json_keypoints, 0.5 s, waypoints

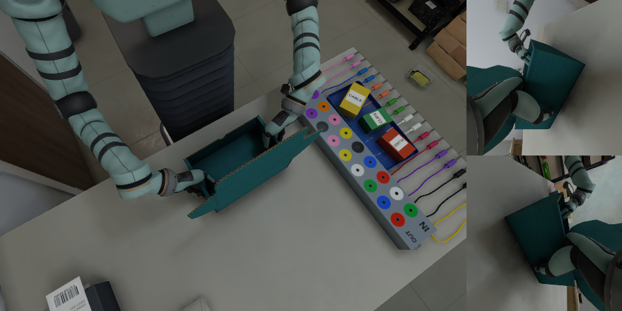R 460 -132 24, 46 14 -88, -6 99 13, 4, tips 12 30 104, 17 46 104, 4 48 104. L 442 97 27, 47 -14 -87, -7 98 -19, 6, tips 12 -31 103, 18 -48 104, 4 -50 104. Base. Camera 621 -132 697, -30 16 -94, 48 88 0
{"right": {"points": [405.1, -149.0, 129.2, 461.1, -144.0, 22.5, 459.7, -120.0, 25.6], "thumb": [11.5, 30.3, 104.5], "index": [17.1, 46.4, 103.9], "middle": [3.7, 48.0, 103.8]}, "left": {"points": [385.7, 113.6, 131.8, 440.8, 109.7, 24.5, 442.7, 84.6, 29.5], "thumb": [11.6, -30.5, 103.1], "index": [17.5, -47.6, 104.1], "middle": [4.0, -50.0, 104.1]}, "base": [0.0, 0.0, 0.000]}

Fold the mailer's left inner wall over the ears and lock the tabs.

{"right": {"points": [426.8, -155.5, 141.4, 462.6, -149.3, 25.9, 460.5, -117.9, 31.3], "thumb": [11.8, 24.5, 104.4], "index": [17.1, 52.4, 104.1], "middle": [3.4, 53.4, 104.0]}, "left": {"points": [406.2, 111.2, 142.1, 442.5, 111.6, 26.4, 444.9, 77.9, 32.1], "thumb": [11.4, -24.6, 103.4], "index": [17.6, -54.2, 104.3], "middle": [4.0, -55.6, 104.2]}, "base": [0.0, 0.1, 0.000]}
